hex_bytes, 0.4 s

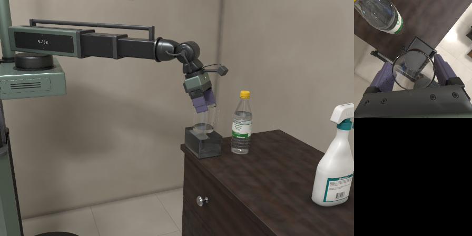R 105 335 1097, 36 92 -14, -37 0 -93, 79. Base. Camera 504, 1 33 94, 100 -3 0

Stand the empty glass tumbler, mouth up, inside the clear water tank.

72C7FE9F28007D8800430800800800
